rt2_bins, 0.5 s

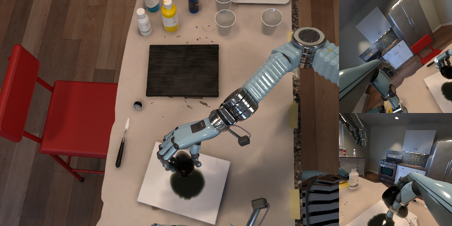R 611 -45 153, -1 52 -85, 97 22 13, 57, tips 16 42 128, 24 115 127, 7 116 128, -11 113 123, -28 113 106. L 580 149 310, 0 0 -100, -100 0 0, 108, tips 16 -23 126, 25 -155 127, 6 -155 127, -11 -156 122, -28 -156 103. Camera 533 149 1148, 12 -33 -94, -99 -10 -9

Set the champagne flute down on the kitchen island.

0 114 115 144 173 145 132 156 128 128 128 128 128 128 128 128 128 128 128 128 128 128 128 128 128 128 128 128 128 0 128 128 128 128 128 128 128 128 128 128 128 128 128 128 128
